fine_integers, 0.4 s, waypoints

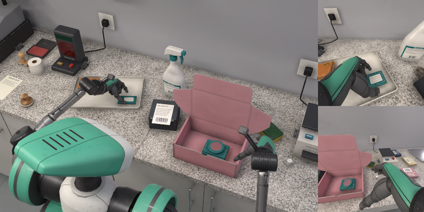R 421 -381 228, 25 51 -82, 91 -42 1, 96, tips 15 -12 123, 21 106 124, 4 106 125, -13 107 122, -28 104 102. L 658 239 36, 19 -54 -82, -94 -34 1, 39, tips 15 -8 125, 15 -82 125, 6 -43 74, -10 -41 65, -22 -39 59. Base. Camera -429 -491 1295, 62 32 -72, 42 -91 -5
42122,-38098,22838,-23010,-14677,-7262,9600,1493,-1204,12306,2111,10565,12424,395,10633,12532,-1254,10668,12163,-2815,10436,10223,65757,23949,3589,22170,-15471,6837,3947,1501,-806,12452,1497,-8171,12506,634,-4336,7372,-1012,-4066,6535,-2152,-3885,5910,0,0,0

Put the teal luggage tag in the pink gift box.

42108,-38088,22846,-23010,-14676,-7258,9600,1492,-1200,12307,2112,10562,12425,393,10631,12533,-1256,10666,12164,-2816,10434,10224,65898,23777,1354,22133,-15501,6832,4036,1501,-906,12452,1497,-8471,12506,633,-4334,7487,-1013,-4065,6652,-2144,-3964,5933,3,1,0
